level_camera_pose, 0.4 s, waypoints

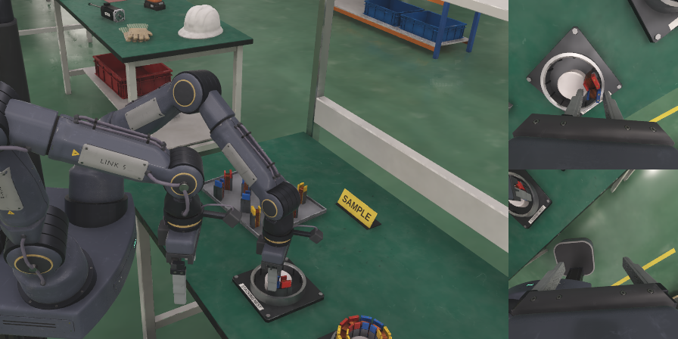R -98 714 809, 0 100 0, -5 0 -100, 110. L 86 909 1024, 0 100 0, -25 0 -97, 37. Base. Camera 980, 2 51 86, 100 -4 0
R475679452500600500495500400110 L522727506500600500475500403037 B500500500

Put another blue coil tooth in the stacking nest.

L521717508
